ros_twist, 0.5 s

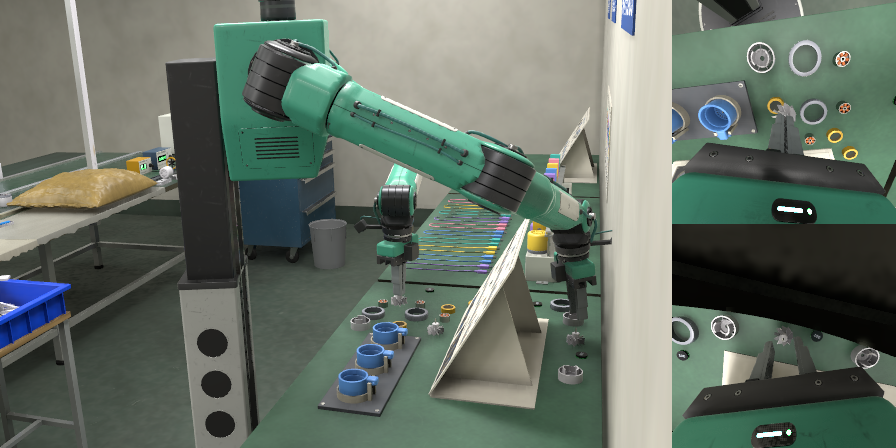R 654 -67 76, 13 1 -99, 9 -100 0, 30. L 286 66 90, 0 -1 -100, 57 82 -1, 2. Base. Camera 195 -1530 684, -3 96 -26, 100 2 -5

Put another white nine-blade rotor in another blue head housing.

right_twist: {linear: {x: 0.000, y: -0.001, z: 0.000}, angular: {x: 0.00, y: 0.00, z: 0.00}}
right_gripper: {position: 0.030}
left_twist: {linear: {x: -0.090, y: -0.167, z: 0.010}, angular: {x: 0.00, y: 0.00, z: -0.03}}
left_gripper: {position: 0.000}
cmd_vel: {linear: {x: 0.000, y: 0.000}, angular: {z: 0.000}}
